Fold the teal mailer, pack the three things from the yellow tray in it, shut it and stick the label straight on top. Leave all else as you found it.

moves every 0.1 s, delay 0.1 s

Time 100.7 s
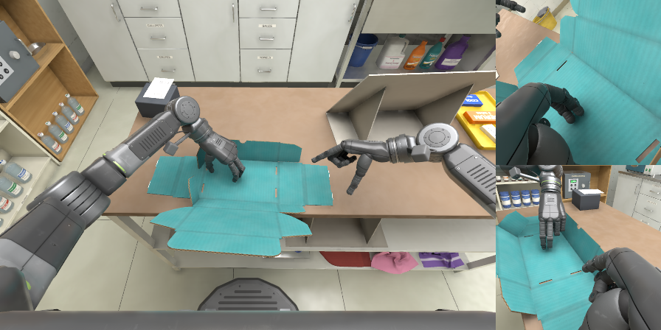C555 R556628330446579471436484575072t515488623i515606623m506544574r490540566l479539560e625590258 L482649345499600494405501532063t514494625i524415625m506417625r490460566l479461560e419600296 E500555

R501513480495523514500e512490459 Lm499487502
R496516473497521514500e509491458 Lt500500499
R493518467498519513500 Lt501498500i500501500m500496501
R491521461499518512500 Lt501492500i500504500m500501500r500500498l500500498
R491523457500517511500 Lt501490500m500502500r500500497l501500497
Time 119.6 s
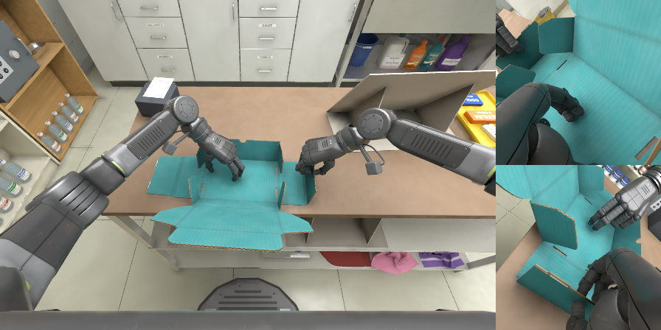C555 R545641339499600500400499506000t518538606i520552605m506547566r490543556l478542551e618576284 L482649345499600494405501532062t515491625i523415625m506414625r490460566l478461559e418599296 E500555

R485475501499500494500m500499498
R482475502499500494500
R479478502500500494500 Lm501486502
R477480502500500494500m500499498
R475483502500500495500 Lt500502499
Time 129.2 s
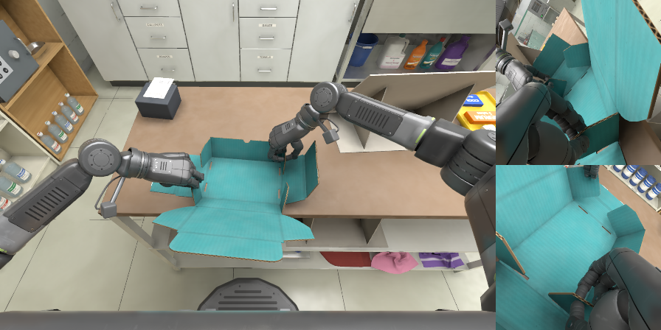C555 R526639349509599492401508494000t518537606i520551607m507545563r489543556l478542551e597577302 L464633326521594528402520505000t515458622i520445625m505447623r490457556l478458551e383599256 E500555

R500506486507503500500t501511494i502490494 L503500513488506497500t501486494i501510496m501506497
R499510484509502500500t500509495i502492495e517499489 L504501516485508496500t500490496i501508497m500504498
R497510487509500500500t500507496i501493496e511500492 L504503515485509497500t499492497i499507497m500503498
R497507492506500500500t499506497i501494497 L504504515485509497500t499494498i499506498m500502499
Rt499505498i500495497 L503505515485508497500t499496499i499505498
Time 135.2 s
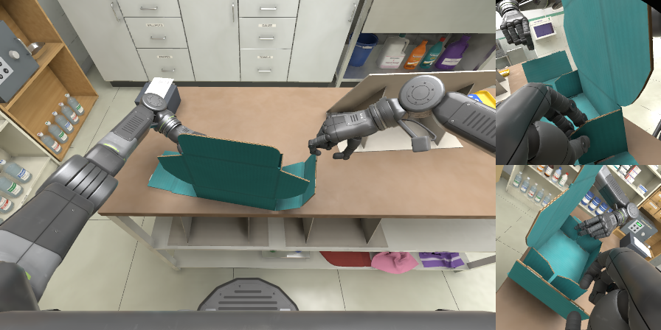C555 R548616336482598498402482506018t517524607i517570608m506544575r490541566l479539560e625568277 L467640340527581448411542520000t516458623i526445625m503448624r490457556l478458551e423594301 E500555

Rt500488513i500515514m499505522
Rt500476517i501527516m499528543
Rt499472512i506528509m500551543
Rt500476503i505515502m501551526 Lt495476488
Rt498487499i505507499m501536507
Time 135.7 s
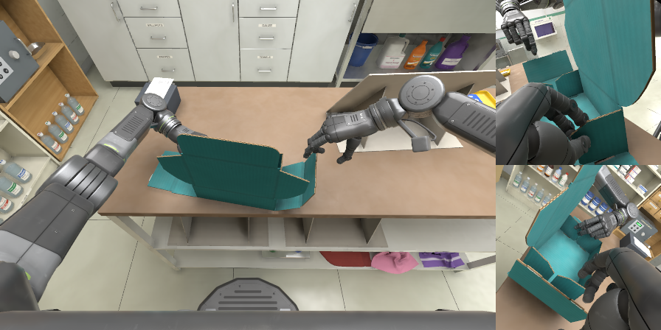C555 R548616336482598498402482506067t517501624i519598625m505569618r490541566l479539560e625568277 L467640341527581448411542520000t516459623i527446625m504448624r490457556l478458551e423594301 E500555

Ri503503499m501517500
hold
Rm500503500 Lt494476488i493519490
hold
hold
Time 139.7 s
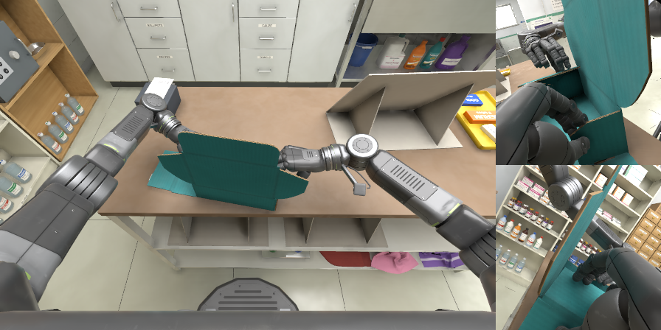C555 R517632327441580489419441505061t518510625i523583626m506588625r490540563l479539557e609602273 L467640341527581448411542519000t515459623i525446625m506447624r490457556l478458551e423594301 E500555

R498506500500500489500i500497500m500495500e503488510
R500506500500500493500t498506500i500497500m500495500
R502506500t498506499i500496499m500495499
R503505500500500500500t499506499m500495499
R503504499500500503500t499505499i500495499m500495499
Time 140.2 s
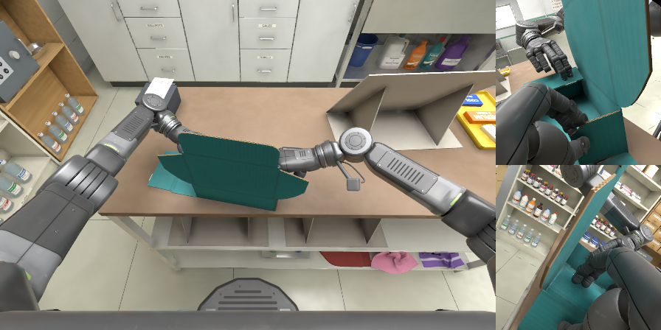C555 R517636327456589489410456505050t516517624i523579625m507584625r490540563l479539557e610597277 L467640341527581448411542520000t515459623i525446625m506447624r490457556l478458551e423594301 E500555

R504504499500499505500i500495500 Lt498476489i494519490
R505505499500499506500t500503500i500495500m499495500
R505505499500499507500i500494500
R504504499500499505500
Rm500497500
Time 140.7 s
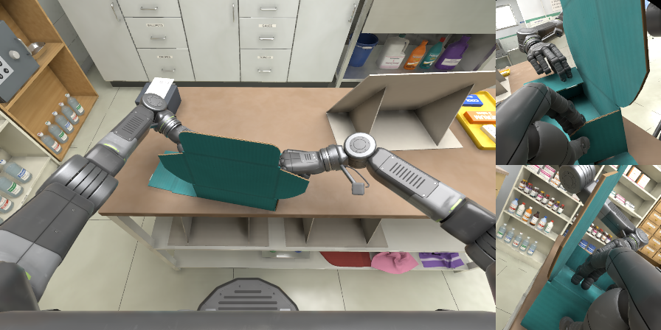C555 R519637327448585489414448504043t516521624i524578625m506580625r490540563l479539557e610600274 L467640341527581448411542520000t514459623i522446625m506447624r490457556l478458551e424594301 E500555

R501502500
Ri499494499
hold
hold
R499501500500500492500
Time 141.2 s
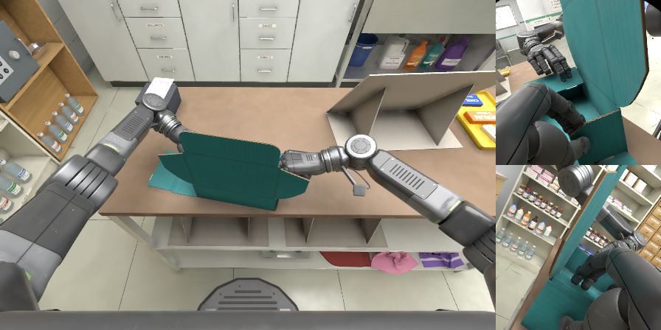C555 R520637327447584489416447504042t517521624i524578625m506580625r490540563l479539557e610600273 L467640341527581448411542520000t514459623i522446625m506447624r490457556l478458551e424594301 E500555

R497500500499500483500
R497499500499500480500t499501500i500497500
R497500500499500481500
R498501501499500484500t499504499i500495500m500497499l500501499
R499500501500500487500m500497500
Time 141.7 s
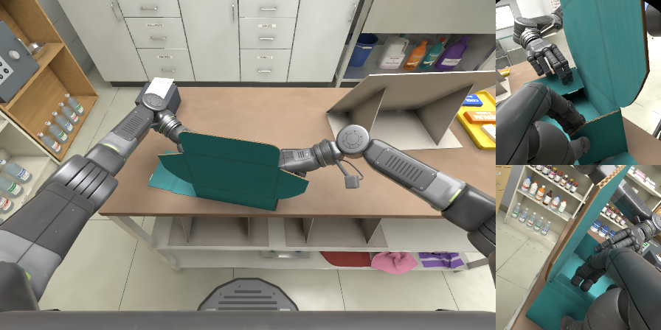C555 R519638327469594488405469504040t516522624i524576625m506578625r490540563l479539557e610594280 L467640341527581448411542520000t514459623i522446625m506447624r490457556l478458551e424594301 E500555

R500500500500500492500m500497500
R501500500500500497500t500502500i499496500m500498500
R502502500500500505500i499495500m500497500
R503502500501500511500r500501499
R504503500501500513500t500502500
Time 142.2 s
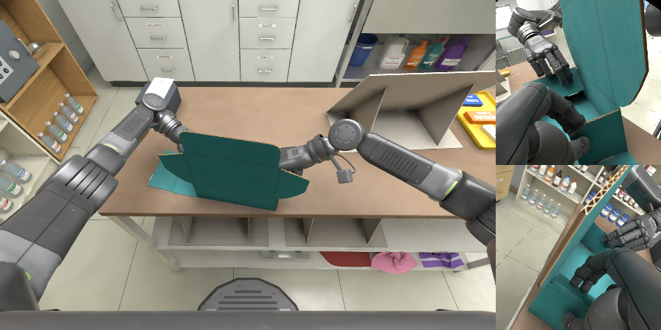C555 R520638327478597487402478504033t516526623i524574625m506575625r490540563l479540556e610592283 L467640341527581448411542520000t514459623i522446625m506448624r490457556l478458551e424594301 E500555

R504503501501500512500i500494499m500497499e503508488
R503505500500500508500t500502500e501506493
R502507500500500504500e500504496
R501508500t500502500i499494499m500498500r500500501
R501510500
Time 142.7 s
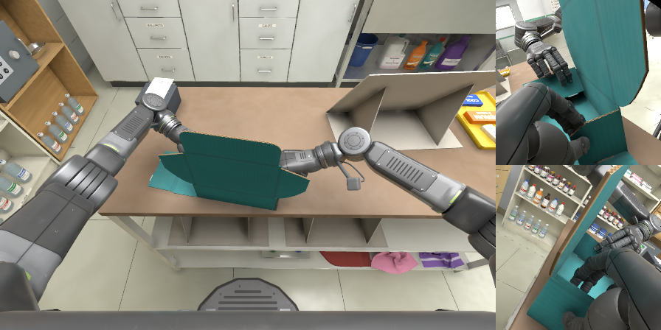C555 R520639327462592488407463504030t516527623i524573625m506573624r490541561l479540556e611595278 L467640341527581448411542520000t514459623i522446625m506448624r490457556l478458551e424594301 E500555

R501510500499500497500t500503499
R500510500498500493500t500503500m500498500
R500510499498500492500i499495500
R499509499497500492500
R499509499497500492500t499503500i500495500m500498500
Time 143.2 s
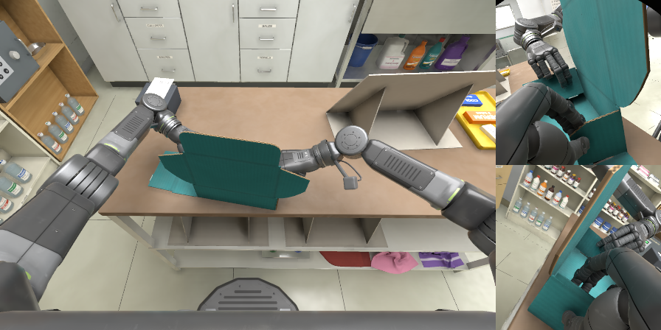C555 R520640328469595490405469503027t516529623i524571625m506571625r490542560l479540556e611594281 L467640341527581448411542520000t514459623i522446625m506448624r490457556l478458551e424594302 E500555

R499509499497500492500t499503499i500494499
R498509499497500492500t499504499m500498500
R498508499497500491500t500505499i499495499m500498500
R498508499498500491500t500505499i499495499m500498499r500499503
R498508499498499492500t500506499i499495499m500497499 L498507498
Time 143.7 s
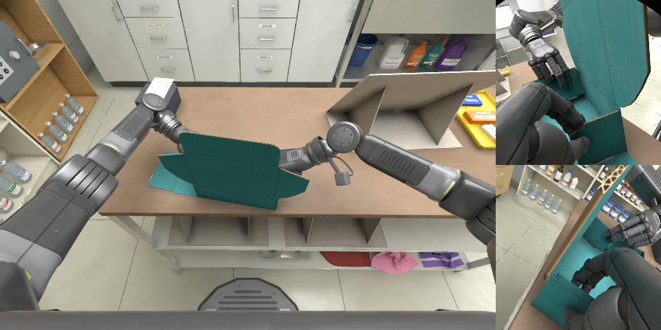C555 R520640328483598489401484505022t516531623i524567625m506568625r490541559l479540556e609591285 L467640341527581448411542520000t514459623i522446625m506448624r490457556l478458551e424594302 E500555

R498507499t500507498i499494499m500497499 Lt499477489m499515490
Rt500508498m500497500r499500503l500500499
Rt500510498i499494499
R499506499498500500500t500511497i500493499m500497500
Rt500513496i500492498m500496499r500500502
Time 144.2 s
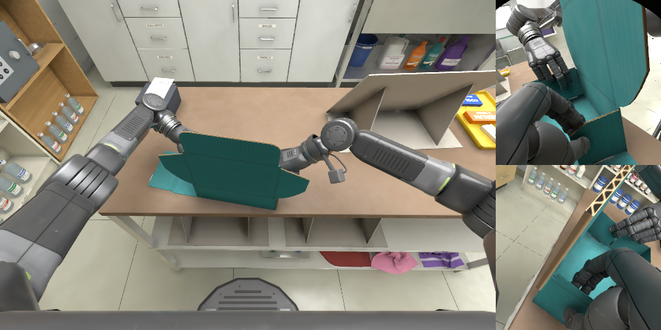C555 R520641328490599488401491504018t516532623i523565625m506564624r490541558l478540556e608590287 L467640341527581448411542520000t514459623i522446625m506448623r490457556l478458551e424594302 E500555

Rt500515496i499491498m500496499l501500499
Rt501516495m500495498
Rt501517494
Rt501518494i499491497m500495498r500500501
Rt501519493i499490497l500501499
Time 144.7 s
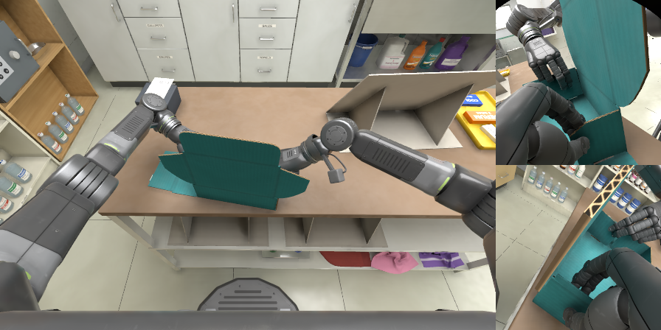C555 R520641328491599488400491505016t516532623i523564625m506563624r490541558l479540555e608590287 L467640341527581448411542520000t514459623i522446625m506448623r490457556l478458551e424594302 E500555

R500505499499499503500
R502502499499499509500t501521492i498489497m500494498r500500501
R504499499499500513500t501522492l500500499
R505497499499500515500t502523491i498488496m499494497r499500500
R506495500499500515500t502525490i499486495m499492496r500500499
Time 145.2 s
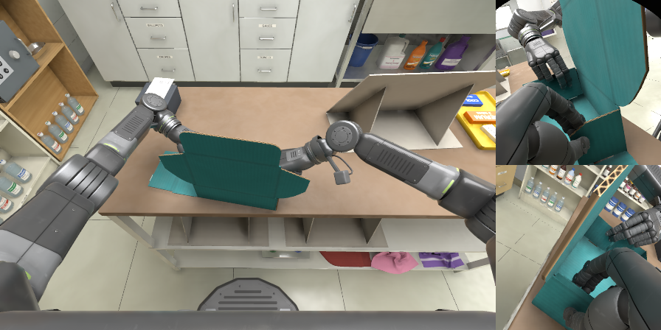C555 R521640328482598488402482504015t516533623i523564625m506562624r490543558l478541554e610591284 L467640341527581448411542520000t514459623i522446625m506448623r490457556l478458551e424594301 E500555

R506493500500500515500t502526490i499485495m499490496
R504496499500500512500
R501502499t503527488i497483494m500489495l501500499
R498506500499500503500t503528488i497482494m500488495
R497507500t503530487i497481494r500500499l500501499
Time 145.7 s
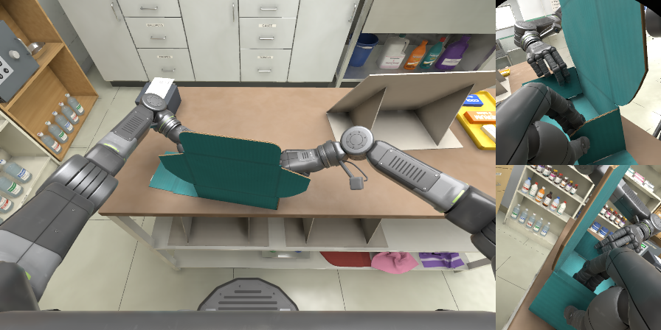C555 R522639328464593489407464503013t516535623i524564626m506562624r490543558l478541553e611595278 L467640341527581448411542520000t515459623i522446625m506448623r490457556l478458551e424594301 E500555

R496508500499500500500t503529487i498483494l500501499e497501503
R496508500498500496500t503532485i497481493m500488494r500500499
R496508500498500493500m500488494
R495508500498500493500
R495508500498500493500
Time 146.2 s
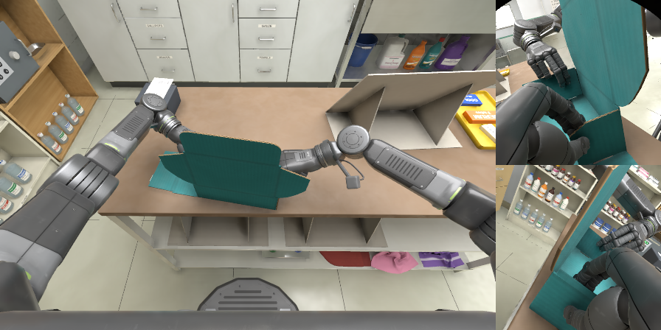C555 R521640328469594489405469503011t517535623i524562626m507560624r490544556l478542551e610593281 L467640341527581448411542520000t514459623i522446625m506448623r490457556l478458551e424594302 E500555

R495508500498500492500
R495508500498500492500
R495507500499500492500
R495507499499500492500
R495507500499500492500
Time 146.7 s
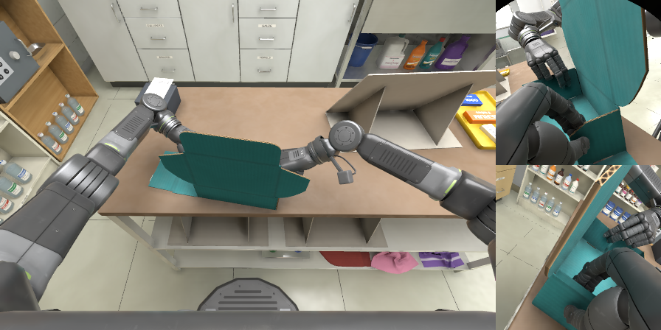C555 R521640328482598488402482504009t517535623i523560625m507558623r490543556l478542551e609591285 L467640341527581448411542520000t514459623i522446625m506448623r490457556l478458551e423594302 E500555

R495507500499500493500
hold
hold
hold
R499505500500499502500
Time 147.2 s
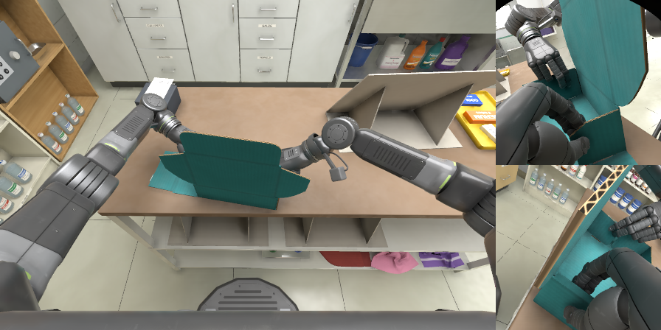C555 R521641328491599487400491504008t517535624i523559625m507557622r490543556l478542551e608589288 L467640341527581448411542520000t514459623i522446625m506448623r490457556l478458551e423594302 E500555

R501502500500499505500
R503500500500500506500
R504498500500500506500
R503498500
Rt503529486i498482492m499488494
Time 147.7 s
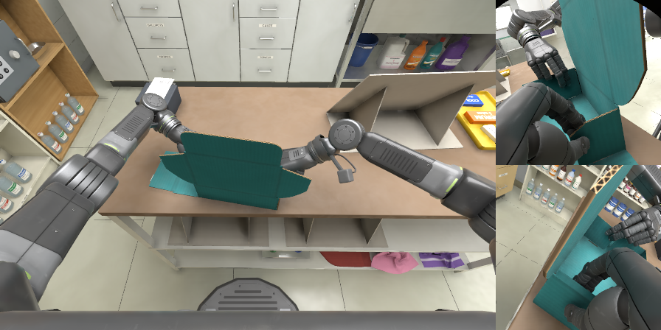C555 R522640328483598487401483504008t517537623i523561626m507559623r490543556l478542551e610590284 L467640341527581448411542520000t515459623i522446625m506448623r490457556l478458551e424594301 E500555

hold
hold
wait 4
R501502498
R502506498500499501500
R502508498500499504500
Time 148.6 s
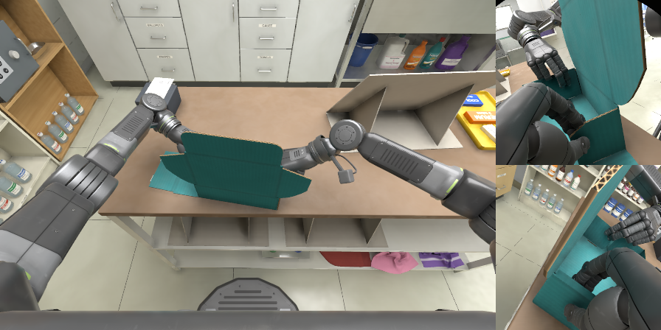C555 R522640328483598487402483504008t517537623i525561625m507559623r490543556l478542551e610590284 L467640341527581448411542520000t515459623i522445625m506448623r490457556l478458551e424594301 E500555

R502510498499499506500
R503512498499500509500
R504514498499500510500t502530485i496483493m498490495
R504515498498501507500
R503515498497501504500
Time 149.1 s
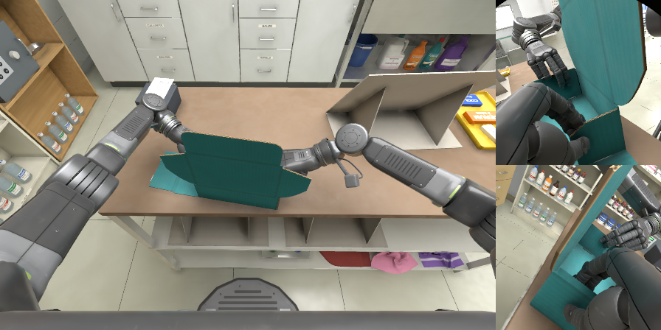C555 R522640329471595490404471502008t518536623i524561625m507558623r490545557l478542551e611593281 L467640341527581448411542520000t514459623i522446625m506448623r490457556l478458551e424594302 E500555

R502515498497501502500
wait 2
R502515498t500523490i498486495m500493497r500499499l500500499
Rt499517494i499490497m500496499
Rt499513496i499492498m500498500
Rt498510497i499493498m499499500
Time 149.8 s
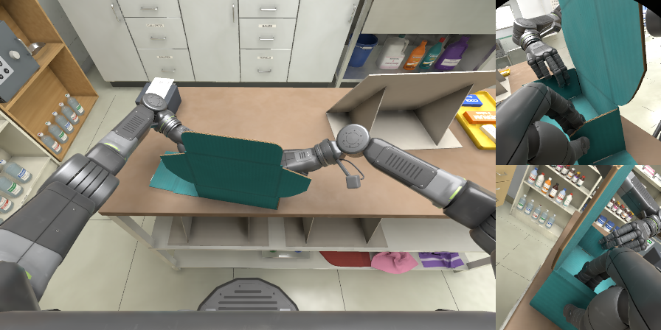C555 R522640329470595490405470501009t518536623i524561626m507559624r490545557l478542551e611593281 L467640341527581448411542520000t514459623i522446625m506448623r490457556l478458551e424594302 E500555

Rt498508498i499494498m499500500
Rt498506498i499495498m500501500
R502515498496501498500t498505499
R501516498496501494500t498505499i499496499m500501500r500498499l501500501
R501516498496501492500t498504499r500498500e496496508
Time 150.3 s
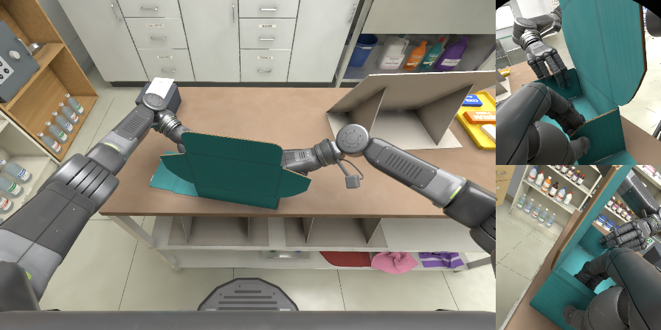C555 R522640329472596490404472502012t518534624i524562625m506561624r490545557l478542550e611593281 L467640341527581448411542520000t514459623i522446625m506448623r490457556l478458551e424594302 E500555

R501516498496501491500m500501500r500498501l501499502
R501516498496501491500t498504499r500498503
R501516498496500492500l500499502
R501515498496500495500t498503499i500497499
R502515498r500499505
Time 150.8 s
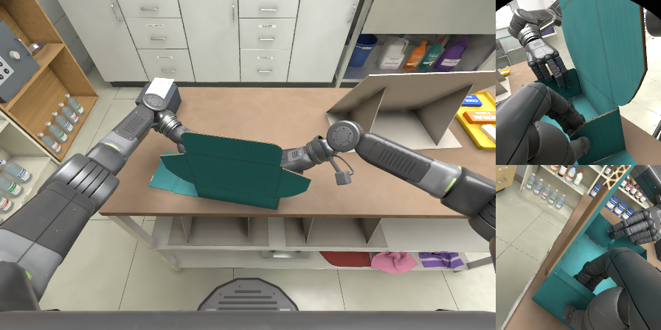C555 R522641329486599490401487502012t517534624i524562626m506562624r490543554l478541552e610589286 L467640341527581448411542520000t514459623i522446625m506448623r490457556l478458551e424594302 E500555

Rl501500501
hold
Rl501500501
Rr500499506
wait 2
R502509497496500501500t499510497i499493498m500497499l500500501
R502504497496500502500t501522492i498488496m500492497
R502498498496500504500t502531485i497482493m499487494r500500504l500501499
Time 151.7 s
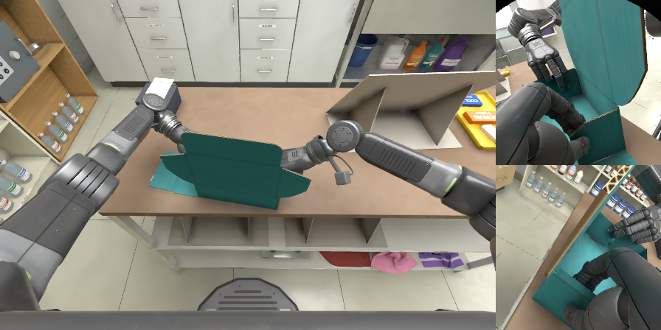C555 R522641329486599490401486503010t517536623i524562625m506560624r490542555l478540554e610589286 L467640341527581448411542520000t515459623i522446625m506448623r490457556l478458551e424594302 E500555

R501494498496500504500i497482493r499500502l501501498
R501494498497500503500t503530485i497481492m499488494r499500500
Ri497481493r500500499l500501498
Rm500489495
hold
